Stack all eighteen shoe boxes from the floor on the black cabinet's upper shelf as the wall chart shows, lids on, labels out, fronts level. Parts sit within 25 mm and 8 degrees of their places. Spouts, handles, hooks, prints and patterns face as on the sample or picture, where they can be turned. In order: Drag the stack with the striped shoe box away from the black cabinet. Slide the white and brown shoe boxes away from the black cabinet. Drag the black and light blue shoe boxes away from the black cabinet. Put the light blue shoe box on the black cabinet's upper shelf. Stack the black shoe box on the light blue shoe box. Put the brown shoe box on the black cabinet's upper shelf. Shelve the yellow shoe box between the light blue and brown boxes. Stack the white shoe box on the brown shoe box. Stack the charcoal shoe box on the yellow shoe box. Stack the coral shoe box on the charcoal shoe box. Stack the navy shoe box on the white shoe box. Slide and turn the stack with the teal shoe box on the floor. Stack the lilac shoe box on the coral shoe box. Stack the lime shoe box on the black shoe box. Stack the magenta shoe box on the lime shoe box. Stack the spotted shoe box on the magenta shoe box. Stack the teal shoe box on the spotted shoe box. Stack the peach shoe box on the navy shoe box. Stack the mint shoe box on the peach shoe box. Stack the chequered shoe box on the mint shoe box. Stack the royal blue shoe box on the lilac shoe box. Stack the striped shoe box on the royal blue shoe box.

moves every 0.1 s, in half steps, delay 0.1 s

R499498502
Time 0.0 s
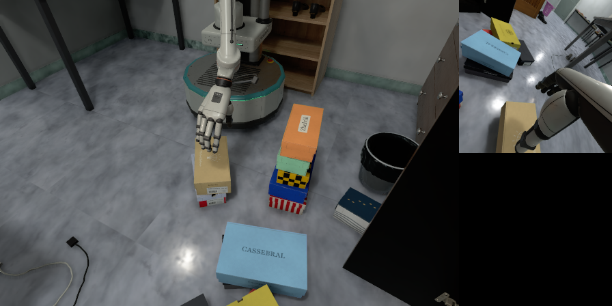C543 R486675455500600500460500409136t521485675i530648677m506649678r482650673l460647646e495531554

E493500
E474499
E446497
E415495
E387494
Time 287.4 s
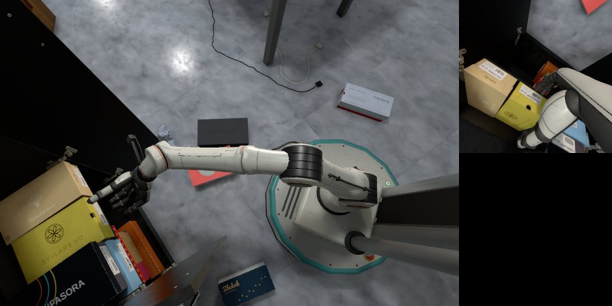C574 R384715267416501446501600500123t521494677i530639678m505638678r483639673l461638651e539654284

hold
R513506509500500494500t500496500i500504500m500504500r500504500l499505498
R525520520498502490500t500491499i500509499m500510500r500510500l499509495
R538534532497504483500t500487496i500513496m500515497r500514497l501507496
R548544539495504479500t500487495i500511495m500513496r500513496l500512493
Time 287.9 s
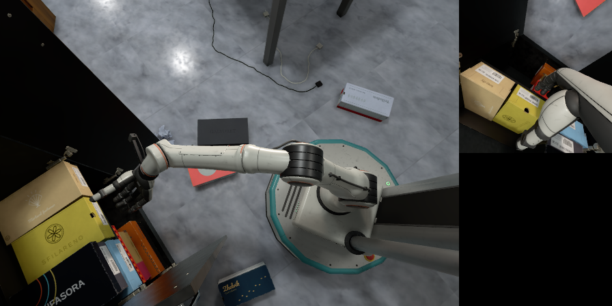C574 R386717269416504446504600500133t521489677i530644678m505643678r482644673l460642648e540654285

R560550547495506476500
R566554550496508475500t500496497
R571556550496508472500t500500499r500501499
R571554550496508472500
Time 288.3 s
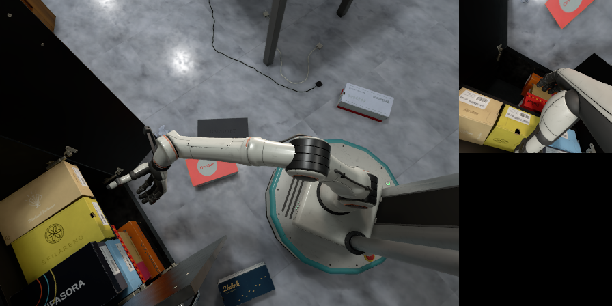C574 R398729279415517450522598496136t521477672i530655673m505656674r482657669l461653642e544651288

R573554548495508470500
R574552547495508470500
R577552547496510472500
R578552545497510470500
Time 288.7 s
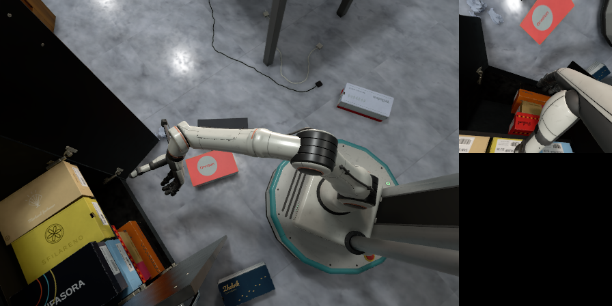C574 R414742289417533455541591490136t521478671i530655673m505656674r482657669l461653642e547649292

R578550545496510469500
R578548542496512469500
R581550542497512470500
R579548541497512470500
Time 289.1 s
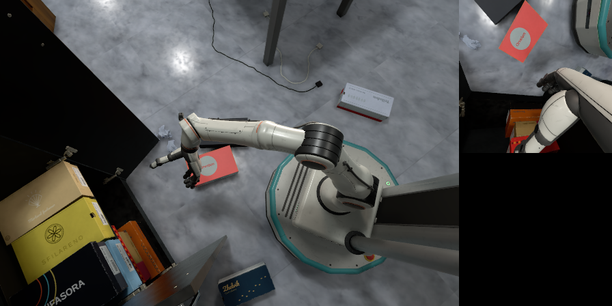C574 R432754299422549460559579483136t521478671i530655673m505656674r482657669l461653642e550647295

R581548542496514469500
R582546541496514469500
R581546539497514468500
R582546541497514468500
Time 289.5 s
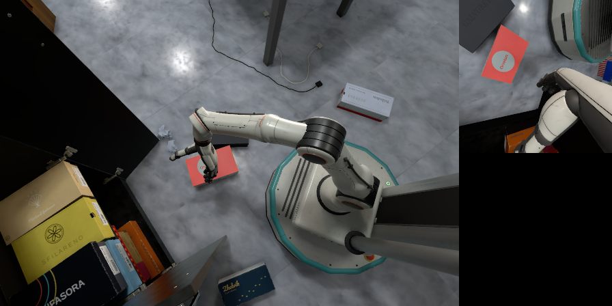C574 R450766308431564466572564474136t521478671i530655673m505656674r482657669l461653642e551648299

R581544539499514469500
R585544541499514466500
R584544539499516466500
R584542539499516466500
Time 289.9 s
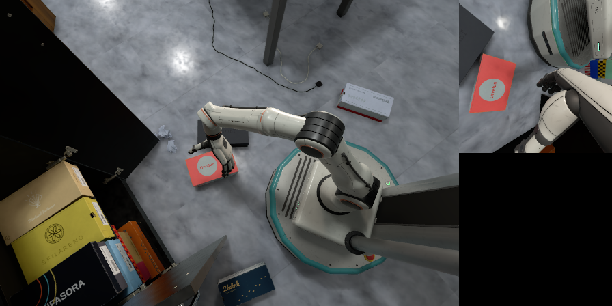C574 R468776317445578471582545465136t521478671i530655673m505656674r482657669l461653642e551649303

R584542539499516466500
R579540541502516466500
R579540541502516466500
R577540541502516466500
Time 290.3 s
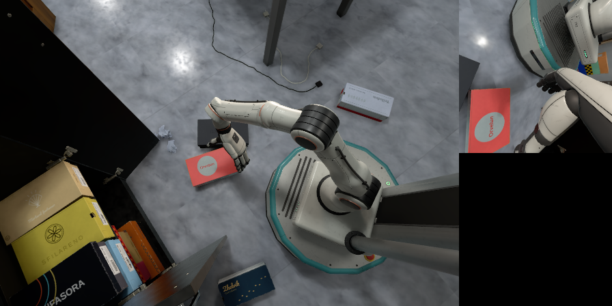C574 R487786326462589476586524454136t521478671i530655673m505656674r482657669l461653642e549654310

R577542544502518466500
R574538544503518465500
R573538545504516466500
R568538544506516467500
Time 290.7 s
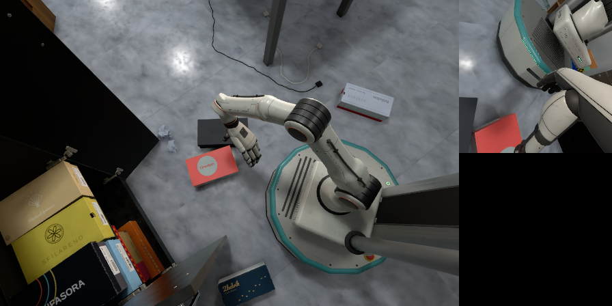C574 R505795336483596480582503443136t521478671i530655673m505656674r482657669l461653642e547661318

R562536541506516470500
R555532540506514473500
R544524532505510477500
R529516522504506484500
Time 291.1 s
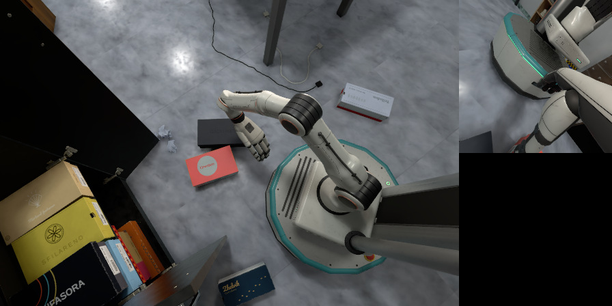C574 R520803345503599484574487434136t521478671i530655673m505656674r482657669l461653642e545670326

R515508511504504493500
hold
hold
hold
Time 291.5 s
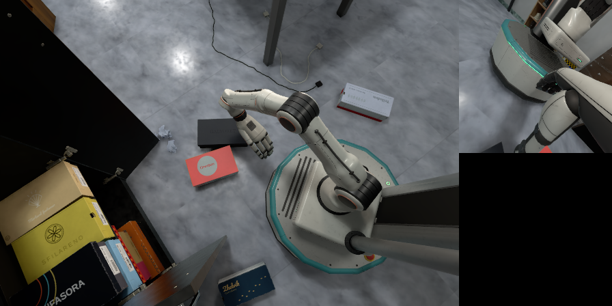C574 R524805348509598485570483431136t521478671i530655673m505656674r482657669l461653642e545673328

hold
hold
R499500499
hold
hold
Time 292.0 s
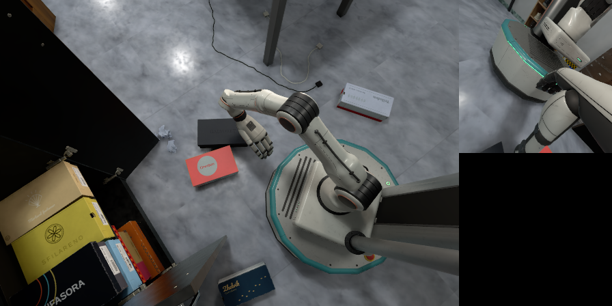C574 R524805348509598485571483431136t521478671i530655673m505656674r482657669l461653642e544673328

hold
B500499497
B501495489
B502489478
B503484467
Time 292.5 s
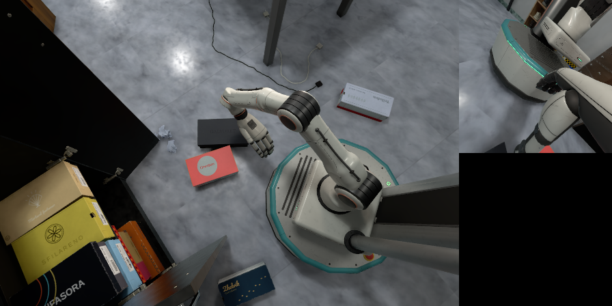C574 R526805352509599486569483430136t521478671i530655673m505656674r482657669l461653642e545673330

B503479456
B503474447
B504470438
B504467431
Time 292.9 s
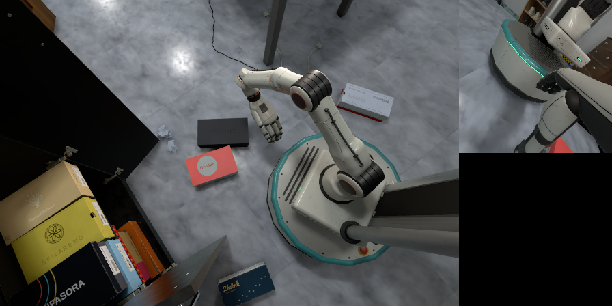C574 R541805373507599484558483421136t521478671i530655673m505656674r482657669l461653642e556673347

B504465426
B504464423
B504463421
R501500498 B504463422
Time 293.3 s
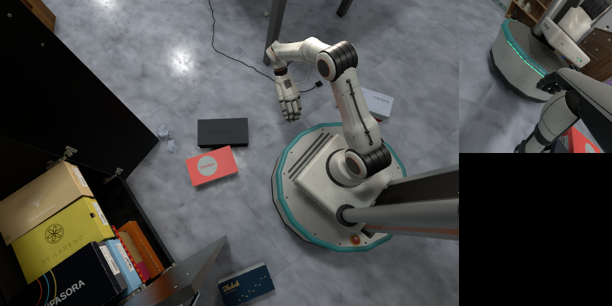C574 R571805402503598483539483409136t521478671i530655673m505656674r482657669l461653642e578674372

B504465426
B504466428
B504469435
R500498500 B503473442
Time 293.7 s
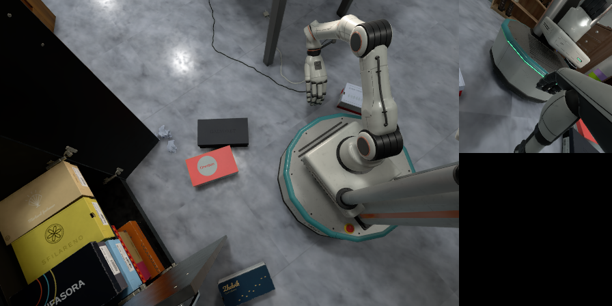C574 R606805423499598483518483403136t521478671i530655673m505656674r482657669l461653642e608674393

B503477450
B503482461
B502487471
B501492483
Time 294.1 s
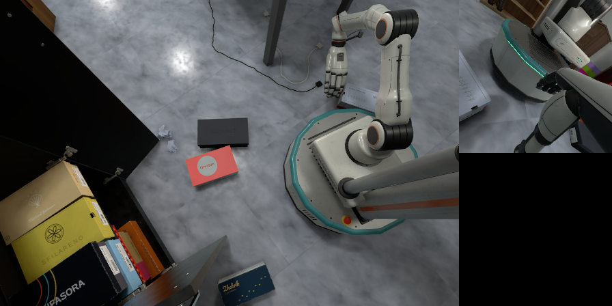C574 R630805432496598483504483402136t521478671i530655673m505656674r482657669l461653642e630674403

hold
hold
hold
hold
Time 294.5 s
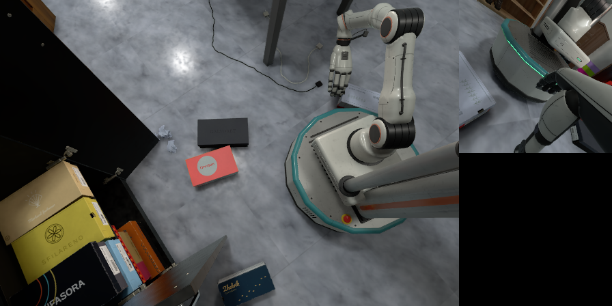C574 R633805433496598483502483401136t521478671i530655673m505656674r482657669l461653642e634674405

R512504500498502496500
R526512499496506492500
R542522499494508486500
R554528499491510480500
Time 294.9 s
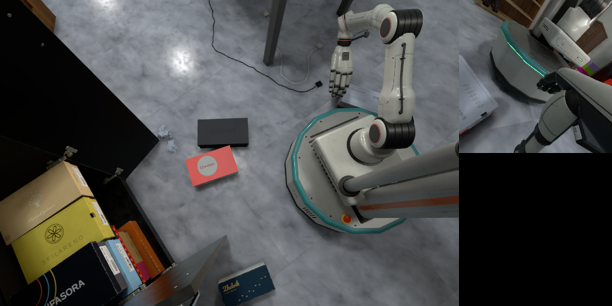C574 R637807433500598481499481402136t521478671i530655673m505656674r482657669l461653642e635676406

R566534500489514476500
R572538502489516474500
R576544502489516472500
R574546504491514470500
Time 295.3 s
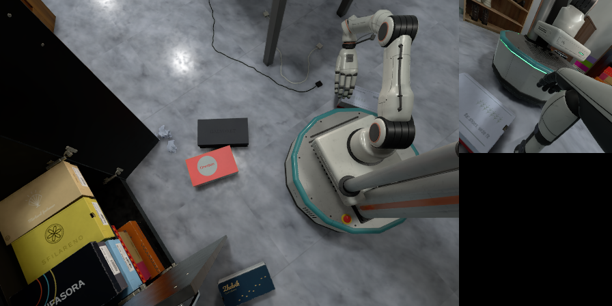C574 R653815433514595472484474405136t521478671i530655673m505656674r482657669l461653642e640687411

R564548504495512474500
R556548504497510478500
R542546503500508482500
R526542501500506488500
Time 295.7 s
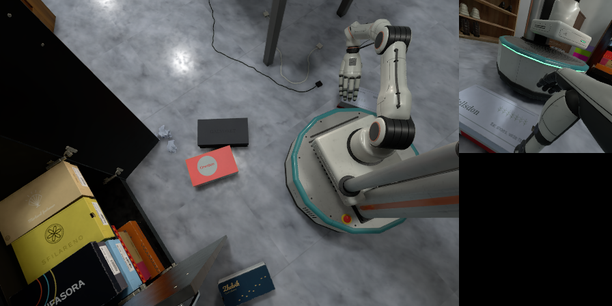C574 R667825433528589465470473408136t521478671i530655673m505656674r482657669l461653642e647704415

R512534502
R504522500
R500510500
hold
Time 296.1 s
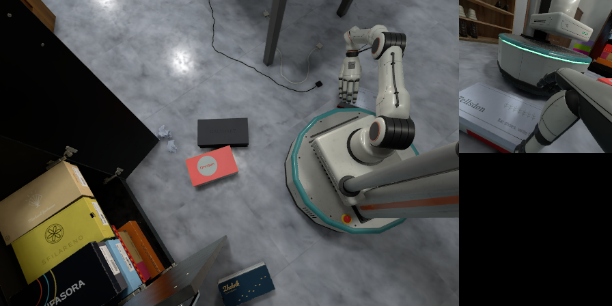C574 R670832433530588463468473409136t521478671i530655673m505656674r482657669l461653642e648713415

hold
hold
R498500500
R494502500
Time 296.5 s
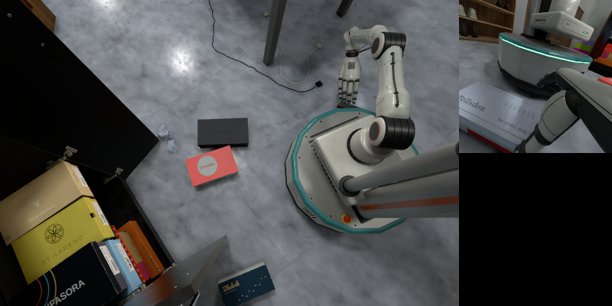C574 R669832433530588464468474409136t521478671i530655673m505656674r482657669l461653642e648713415

R490504500
R488504500
R492506500502500498500
R496508500
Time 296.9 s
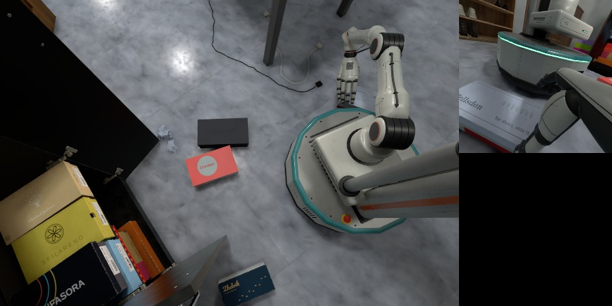C574 R667833433531588464468474409136t521478671i530655673m505656674r482657669l461653642e647714416

R500508498500500500500
R500510498
R500510500
R500510500
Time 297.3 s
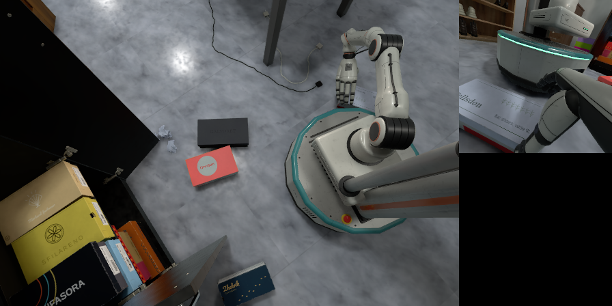C574 R667836433531588464468474409136t521478671i530655673m505656674r482657669l461653642e647716416

R500508500
R500510500
R500510500
R500510500
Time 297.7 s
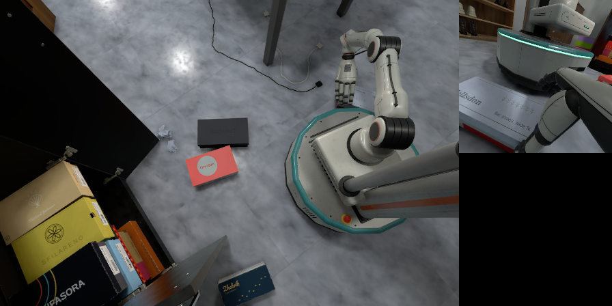C574 R667838433531588464468474409136t521478671i530655673m505656674r482657669l461653642e647718416

R500510500
R500510498
R500510500
R500508500
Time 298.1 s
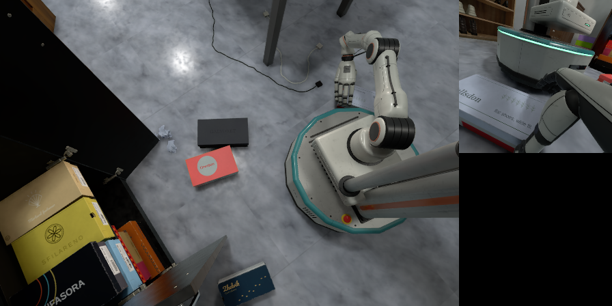C574 R667841433531588464468474409136t521478671i530655673m505656674r482657669l461653642e647721416

R500508500
R500510500
R500510500
R500510500
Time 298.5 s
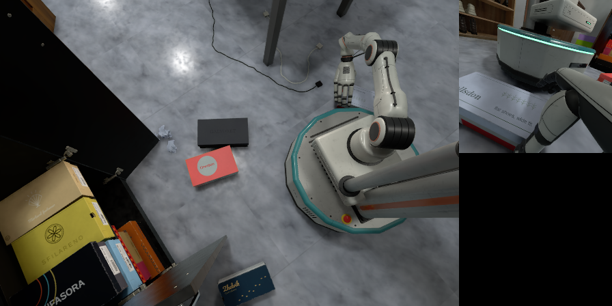C574 R667843433531588464468474409136t521478671i530655673m505656674r482657669l461653642e647723415

R500510500
R500510500
R500510500
R500510500
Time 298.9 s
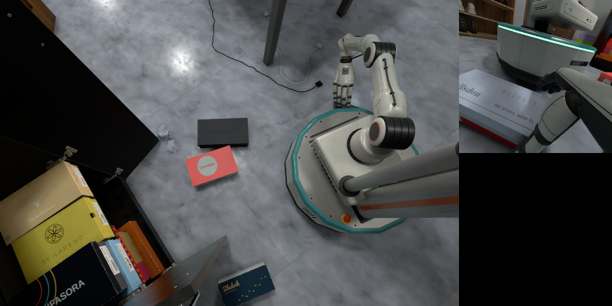C574 R667846433531588464468474409136t521478671i530655673m505656674r482657669l461653642e647726415

R500510500
R500510500
R500510498
R502510500
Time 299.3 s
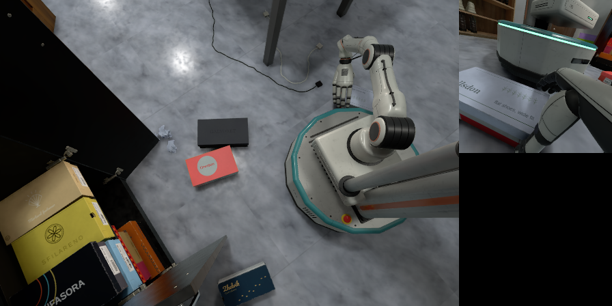C574 R667848433531588464468474409136t521477671i530655673m505656674r482657669l461653642e647729415

R500510500
R500510500
R500510500
R500510500
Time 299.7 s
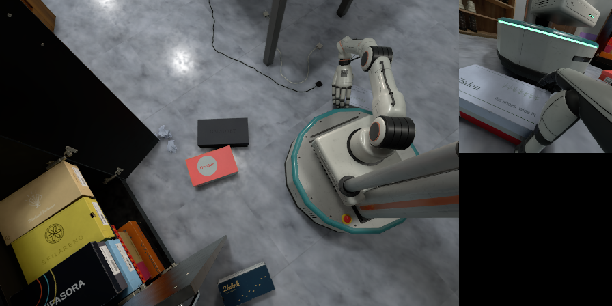C574 R667851433531588464468474409136t521477671i530655673m505656674r482657669l461653642e647732414

R500506498
R500502498
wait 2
Rm500499500l500499501
Rt500505503i500496503m500495503r500495503l500491505
Rl500492505
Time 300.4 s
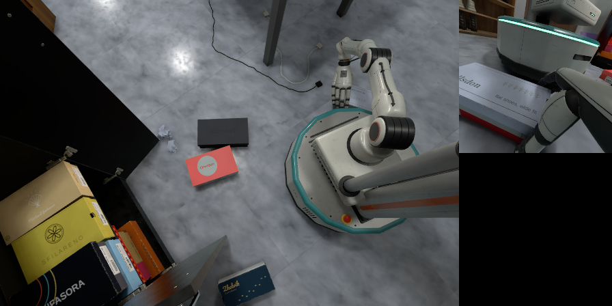C574 R667852433531588464468475409136t521477671i530655673m505656674r482657669l461653642e647734414

Rt500499500i500493504m500495503r500495503l500496503
Ri499495501m500494501r500495502
Ri499496501m500494501r500495501l500498501
Rm500495500r500495500l500495502
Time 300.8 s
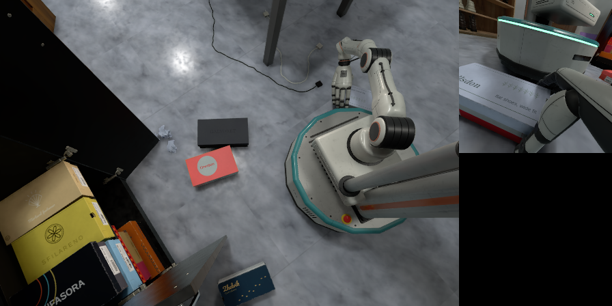C574 R667852433531588464468474409136t521477672i530653675m505649678r482651672l461644647e647734414

Ri500499500m500495500r500495500l499495502
Ri500499500m500495500r500495500l499495503
Rm500495500r500494500l499494502
Ri500501500m500495500r500495500l500495502
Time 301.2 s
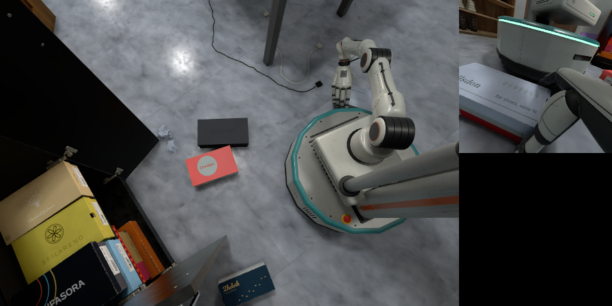C574 R667852433531588464468474409136t521477672i530652675m505642678r483644672l461634652e647734414

Rm500495500r500495500l500498501
Rt500504501m501500500r500502500l500511496
Rt500521505i500491502m500496500
Rt500536506i499483504m500492500
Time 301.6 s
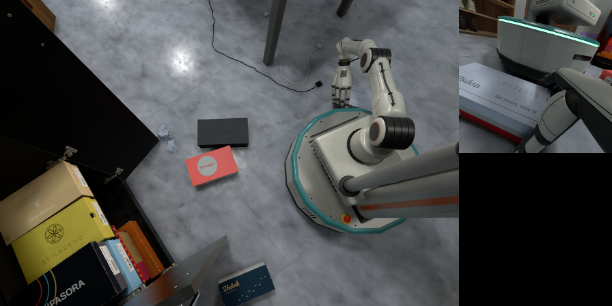C574 R667852433531588464468474409136t522477672i530654675m506639678r483638672l461633653e647734414

Rt501541505i499478505m500486500
Rt501532504i499480505m500484500
Rt501540506i499472508m500476499r500496500l499498501
Rr500492500l500495502
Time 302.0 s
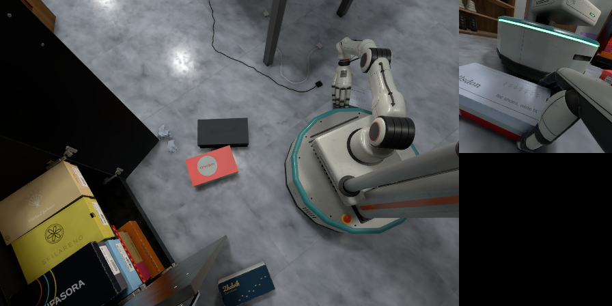C574 R667852433531588464468474409131t521491676i530649675m505639678r483641672l461640650e647734414

Ri499469507
hold
Ri497468508r501494501
R502504500
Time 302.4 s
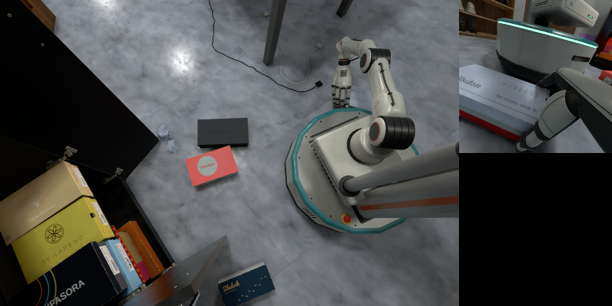C574 R667851433531588463468473409136t521488676i532654675m504639679r482638672l462631653e646734414

R502498502
R502490502
R502482502t500542505i497466508m502475498
R502478502
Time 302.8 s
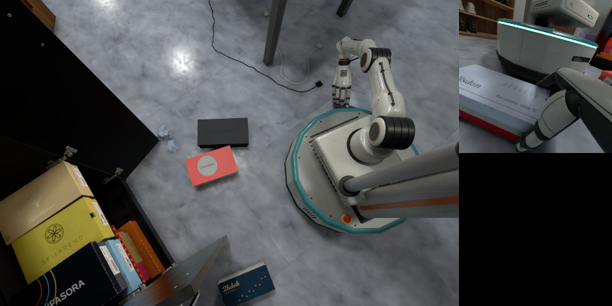C574 R667850433531588463468473409136t522488676i531652675m504639679r482637673l462631653e646733414

R502482502
R500490500
hold
hold
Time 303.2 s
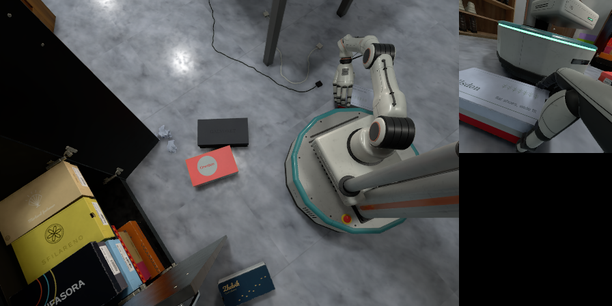C574 R667847433531588464468474409135t520487676i531650676m504638679r482636673l462631653e647728415

R500498500
R500494500
R500488500
R500476502
R500466502t502542506i495470507m503476498
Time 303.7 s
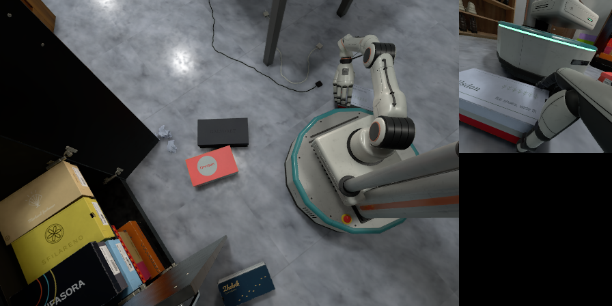C574 R667846433531588465468474409135t520487676i532650676m504638679r482636673l462631653e647727415

R500454498500498500500
R500444494500494500500
R502434492500490498500
R506428488498486498500t503542505i496473505
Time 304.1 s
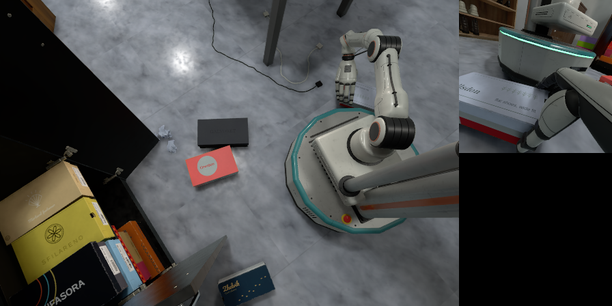C574 R667837433531589466470475408135t520487676i530648677m504640679r481636673l462631653e646715416

R508422484498478498500
R507420480498474498500
R507414480498470498500
R509408480498466498500
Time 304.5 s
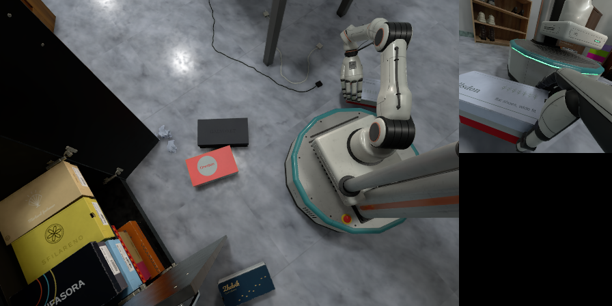C574 R669821430536589472485476404133t521488676i530647677m504639679r481636673l462631653e643696413

R510406484498466498500t501539505m503474497r502495501
R512406486496466498500
R510406490496464496500
R510408492498464496500
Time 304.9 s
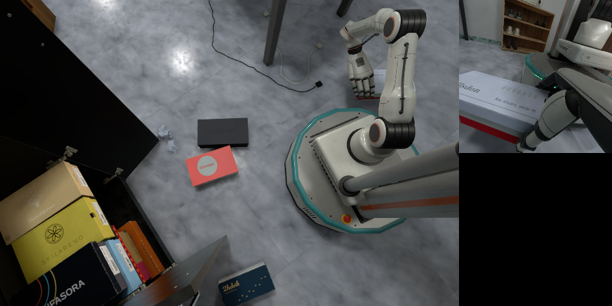C574 R672801427542589482511476404133t521488676i530647677m505639679r482636673l462631653e638673405

R508406496498464496500
R508410500498466496500
R506418502498468496500
R504426502498472496500
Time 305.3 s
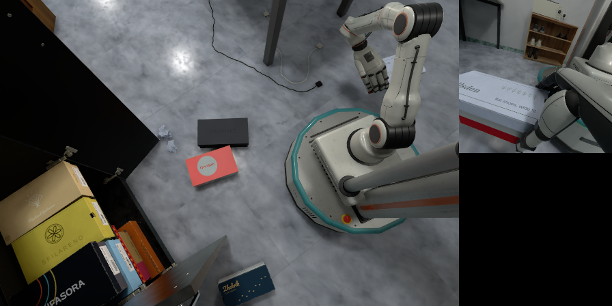C574 R674782426545589494537476410133t521488676i530647677m505639679r482636673l462631653e634656392

R502444502500478496500
R502462504500484498500
R500480502
hold
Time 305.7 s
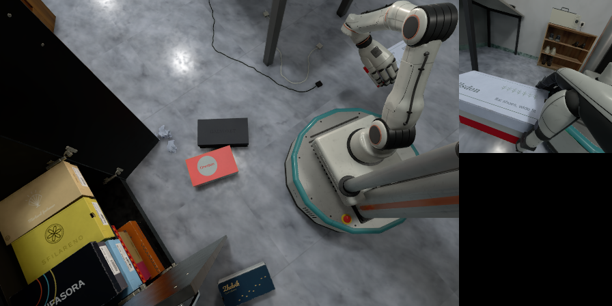C574 R675770427546589503552475418133t521488676i530647677m505639679r482636673l462631653e632646381

hold
Rt501538505i496474505m502474498
R500498500500500498500
B500501502
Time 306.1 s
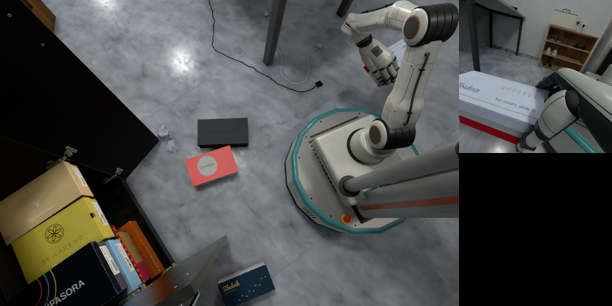C574 R675769428546589502553475419133t521488676i530647677m505639679r482636673l462631653e632646381

B502502507
B504505515
R500498498502500498500 B506508524
R500498498 B507510532
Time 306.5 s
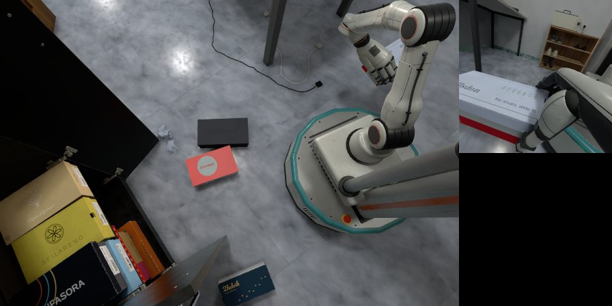C574 R671769429546589503554474420133t521488676i529647677m505639679r482636673l462631653e629647381

B509512540
Rt500537505 B510515547
B511517554
B513519559
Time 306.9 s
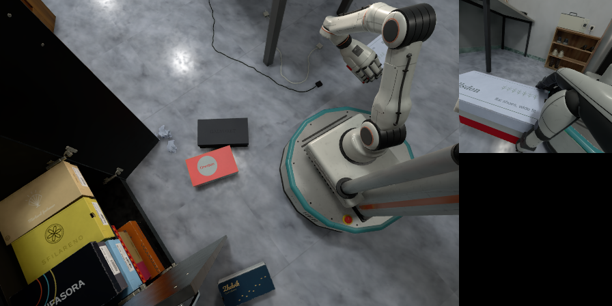C574 R651769432546588509563475427133t521488676i529647677m505639679r482636673l462631653e615646380

B514521565
B515523571
B515523575
B516524578
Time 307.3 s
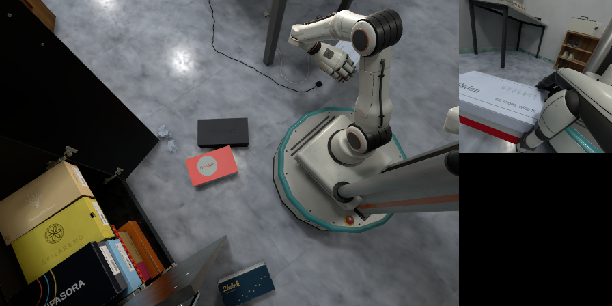C574 R617769432544588518576474440133t521488676i529647677m505639679r482636673l462631653e592647374

B517526580
B517526581
B517526583
B517526582
